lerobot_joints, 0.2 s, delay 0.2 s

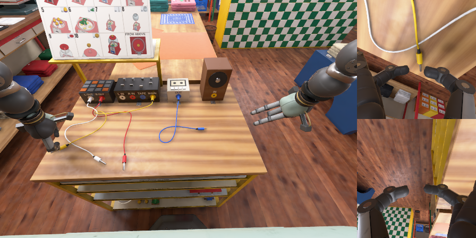R joints 135 70 -132 120 -76 -5 45, 503 -416 100, 31 -12 -94, 1 99 -12, 25, tips 0 -22 128, 23 102 129, 0 20 131, -23 102 129. L joints 129 73 -132 115 -84 -2 152, 443 463 52, 6 16 -99, -91 -40 -12, 24, tips 0 22 129, 23 -97 134, 0 -20 131, -23 -103 129. Torso joints 620. Base. Camera 131 -2 542, 64 -1 -77, -2 -100 0
{"right_j1.pos": 134.6, "right_j2.pos": 70.2, "right_j3.pos": -131.7, "right_j4.pos": 119.7, "right_j5.pos": -76.1, "right_j6.pos": -5.4, "right_j7.pos": 44.9, "right_grip.pos": 20, "right_thumb_x.pos": 0.0, "right_thumb_y.pos": -22.2, "right_thumb_z.pos": 128.5, "right_index_x.pos": 23.0, "right_index_y.pos": 102.3, "right_index_z.pos": 129.2, "right_middle_x.pos": 0.0, "right_middle_y.pos": 20.2, "right_middle_z.pos": 130.7, "right_ring_x.pos": -23.0, "right_ring_y.pos": 102.3, "right_ring_z.pos": 129.2, "left_j1.pos": 128.6, "left_j2.pos": 72.5, "left_j3.pos": -131.9, "left_j4.pos": 114.7, "left_j5.pos": -84.0, "left_j6.pos": -1.7, "left_j7.pos": 152.5, "left_grip.pos": 19, "left_thumb_x.pos": 0.0, "left_thumb_y.pos": 21.9, "left_thumb_z.pos": 128.9, "left_index_x.pos": 23.0, "left_index_y.pos": -97.3, "left_index_z.pos": 133.8, "left_middle_x.pos": 0.0, "left_middle_y.pos": -20.1, "left_middle_z.pos": 130.6, "left_ring_x.pos": -23.0, "left_ring_y.pos": -102.6, "left_ring_z.pos": 129.2, "t1.pos": 619.9, "forward.pos": 0.0, "left.pos": 0.0, "turn_left.pos": 0.0}

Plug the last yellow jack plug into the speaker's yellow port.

{"right_j1.pos": 134.6, "right_j2.pos": 70.2, "right_j3.pos": -131.8, "right_j4.pos": 119.7, "right_j5.pos": -76.1, "right_j6.pos": -5.4, "right_j7.pos": 44.9, "right_grip.pos": 20, "right_thumb_x.pos": 0.0, "right_thumb_y.pos": -22.6, "right_thumb_z.pos": 128.9, "right_index_x.pos": 23.0, "right_index_y.pos": 102.0, "right_index_z.pos": 129.3, "right_middle_x.pos": 0.0, "right_middle_y.pos": 20.5, "right_middle_z.pos": 130.9, "right_ring_x.pos": -23.0, "right_ring_y.pos": 102.3, "right_ring_z.pos": 129.1, "left_j1.pos": 124.4, "left_j2.pos": 72.0, "left_j3.pos": -132.5, "left_j4.pos": 113.8, "left_j5.pos": -79.9, "left_j6.pos": -4.2, "left_j7.pos": 151.8, "left_grip.pos": 19, "left_thumb_x.pos": 0.0, "left_thumb_y.pos": 21.9, "left_thumb_z.pos": 129.3, "left_index_x.pos": 23.0, "left_index_y.pos": -101.4, "left_index_z.pos": 129.7, "left_middle_x.pos": 0.0, "left_middle_y.pos": -20.4, "left_middle_z.pos": 130.5, "left_ring_x.pos": -23.0, "left_ring_y.pos": -102.5, "left_ring_z.pos": 129.3, "t1.pos": 620.0, "forward.pos": 0.2, "left.pos": 0.0, "turn_left.pos": 0.0}
